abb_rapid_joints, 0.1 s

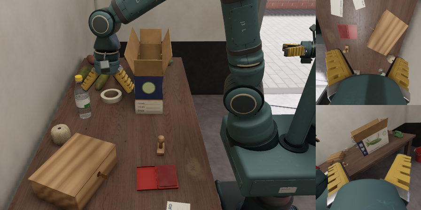R joints 15 13 -2 142 84 63 32, 414 -102 346, 37 92 -16, 90 -40 -19, 87. L joints 73 -12 -11 114 -14 57 -82, 56 584 364, -12 4 -99, 9 100 3, 87. Torso joints 116. Camera -606 463 754, 83 -3 -55, -3 -100 1
T_ROB_R: MoveAbsJ [15.0,12.8,-2.2,141.9,84.0,62.5,31.6], vmax, fine, tool0;
T_ROB_R: g_MoveTo 87.0;
T_ROB_L: MoveAbsJ [72.8,-11.5,-11.2,113.6,-13.8,56.5,-82.2], vmax, fine, tool0;
T_ROB_L: g_MoveTo 87.0;
Set_torso [115.8];

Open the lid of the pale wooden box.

T_ROB_L: MoveAbsJ [73.8,-10.6,-8.7,117.5,-24.3,51.4,-78.4], vmax, fine, tool0;
